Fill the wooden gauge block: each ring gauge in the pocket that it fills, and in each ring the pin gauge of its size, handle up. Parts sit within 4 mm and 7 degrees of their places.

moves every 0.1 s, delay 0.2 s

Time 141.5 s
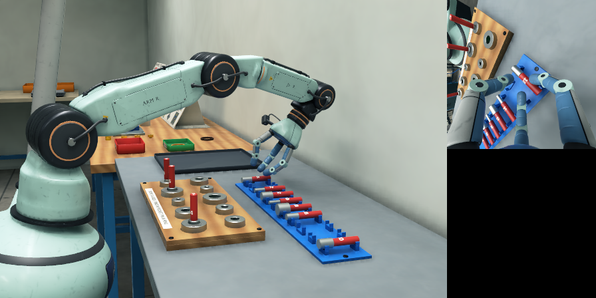C512 R526585590438577483574564521032t500476647i521512647m479512647e493521555

hold
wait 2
R500503500501500499500t500503499i497498499m503498499
R501506500501500498500t500506498i493496497m508495497
R501509499501500498500t500502499i498499499m503498499
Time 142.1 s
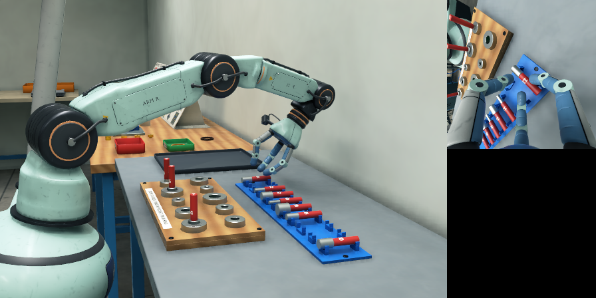C512 R526586590438577483574564521032t500476647i520512647m479512647e493521555

R501511499500500498500t500499501i501501501m499501501
R501511500
R500510501
R500509500
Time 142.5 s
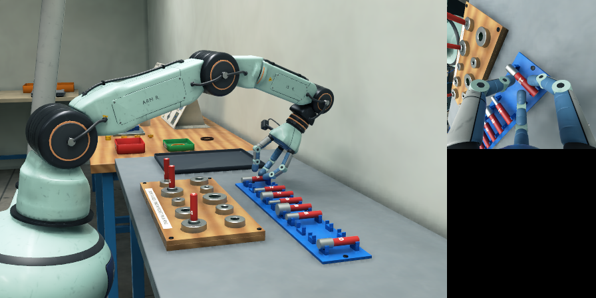C512 R527590589440579483576562521026t500479646i518511646m482510646e493519555

R500508500
hold
R500502500
hold
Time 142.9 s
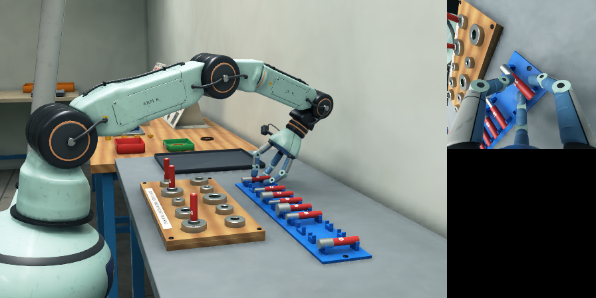C512 R527593590441579483576562521028t500477647i519511646m482511647e493521555

hold
Ri496497500m504497500
hold
Rm505497500
Ri496498500m505497500
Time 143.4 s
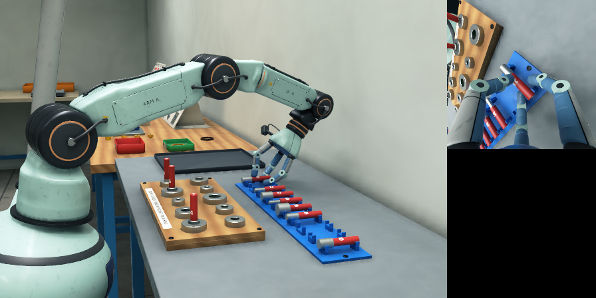C512 R527593590440579483576562521026t500477647i517510647m483510647e493521555

Ri496498500m505497500
Ri496498500m500500499
Ri496497500m500500499
Rt500504498i497498498m506497497
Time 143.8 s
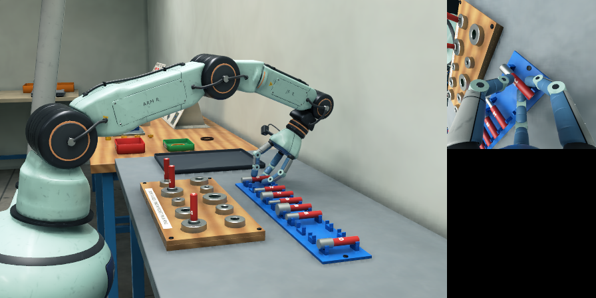C512 R527593590440579483576562521020t500477647i513507647m486508648e493522555

Rt500507497i494496496m511494495
Ri494497496
Rt500508498i493497496
R500499500t500508497i491496495m510494495
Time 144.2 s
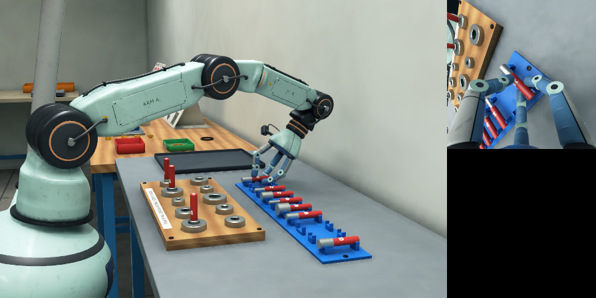C512 R527593590440578483576562521018t500478646i512506647m487507647e493522555

R500494500t500509497i490495494m511493494
R500487500t500509497i489495494m512492494
R500481500
R500476498t500504499i488497495m512494494
